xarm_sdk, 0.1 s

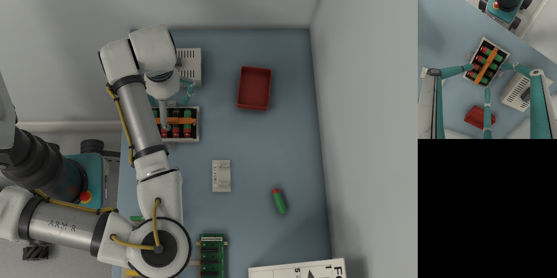R 427 36 79, 0 1 -100, 8 100 1, 76, tips 0 -45 199, 38 23 200, -38 22 199. Camera 495 -417 1071, 3 35 -94, 100 -8 0
arm.set_servo_cartesian([427.1, 36.0, 79.1, 179.5, 0.1, 175.7])
arm.set_gripper_position(370)
arm.move_thumb(0.0, -44.9, 199.1)
arm.move_index(38.4, 22.5, 199.6)
arm.move_middle(-38.0, 22.2, 199.3)

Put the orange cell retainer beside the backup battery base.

arm.set_servo_cartesian([426.7, 31.9, 77.0, 179.9, 0.0, 175.6])
arm.set_gripper_position(371)
arm.move_thumb(0.0, -45.2, 199.1)
arm.move_index(39.1, 22.9, 199.3)
arm.move_middle(-38.3, 21.7, 199.1)
